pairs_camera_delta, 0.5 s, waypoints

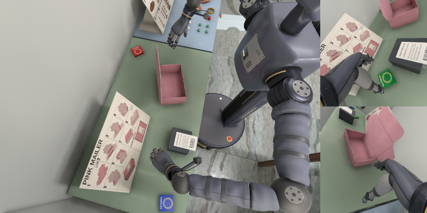R 119 -402 1046, -1 38 92, -66 69 -29, 96, tips 15 -12 123, 21 106 124, 4 106 125, -12 107 121, -28 105 102. L 22 257 811, -1 38 92, 62 72 -30, 91, tips 15 6 125, 21 -100 125, 4 -100 125, -12 -100 122, -27 -97 106. Base. Camera 973, 1 -39 -92

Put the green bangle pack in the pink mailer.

R: position x=+0 y=+0 z=+0 thumb thumb_x=+0 thumb_y=+0 thumb_z=+0 index index_x=+0 index_y=+0 index_z=+0 middle middle_x=+0 middle_y=+0 middle_z=+0 ring ring_x=+0 ring_y=-1 ring_z=+0 little little_x=+0 little_y=-1 little_z=+0 | L: position x=-9 y=+48 z=+101 rotation rx=-0.1 ry=-0.1 rz=+0.0 grip=-1 thumb thumb_x=+0 thumb_y=+0 thumb_z=+0 index index_x=+0 index_y=+1 index_z=+0 middle middle_x=+0 middle_y=+1 middle_z=+0 ring ring_x=+0 ring_y=+0 ring_z=+0 little little_x=-1 little_y=-3 little_z=-1
